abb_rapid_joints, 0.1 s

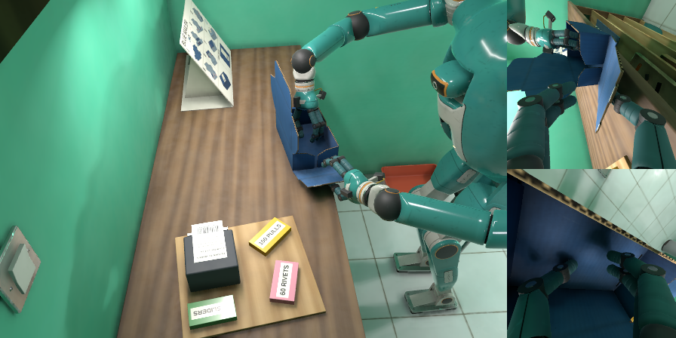R joints 80 38 -58 78 87 -77 -78, 541 -35 29, -4 36 -93, -62 72 31, 43, tips 0 -29 145, 12 30 147, -12 31 147. L joints 31 68 -27 103 129 -34 -72, 506 199 76, 42 -84 -35, -14 32 -94, 45, tips 0 32 146, 12 -30 147, -12 -30 147. Torso joints 452. Base. Camera 694 1060 907, 2 -73 -68, -100 3 -6
T_ROB_R: MoveAbsJ [79.9,38.2,-57.8,77.7,86.8,-77.0,-77.9], vmax, fine, tool0;
T_ROB_R: g_MoveTo 42.6;
T_ROB_R: Set_thumb [0.0,-29.2,145.1];
T_ROB_R: Set_index [11.5,30.3,146.7];
T_ROB_R: Set_middle [-11.5,30.8,146.8];
T_ROB_L: MoveAbsJ [30.7,68.1,-27.3,102.7,129.5,-34.1,-71.9], vmax, fine, tool0;
T_ROB_L: g_MoveTo 45.0;
T_ROB_L: Set_thumb [0.0,31.9,145.9];
T_ROB_L: Set_index [11.5,-30.3,146.7];
T_ROB_L: Set_middle [-11.5,-30.1,146.6];
Set_torso [452.4];
Set_base [0.0,0.0,0.0];

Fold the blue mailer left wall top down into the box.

T_ROB_R: MoveAbsJ [79.4,37.7,-57.9,76.7,87.2,-76.7,-78.6], vmax, fine, tool0;
T_ROB_R: g_MoveTo 54.2;
T_ROB_R: Set_thumb [0.0,-41.1,148.0];
T_ROB_R: Set_index [11.5,30.2,146.7];
T_ROB_R: Set_middle [-11.5,30.9,147.0];
T_ROB_L: MoveAbsJ [30.8,68.3,-27.4,105.3,128.6,-31.0,-69.8], vmax, fine, tool0;
T_ROB_L: g_MoveTo 44.6;
T_ROB_L: Set_thumb [0.0,31.7,145.9];
T_ROB_L: Set_index [11.5,-30.3,147.0];
T_ROB_L: Set_middle [-11.5,-31.0,146.9];
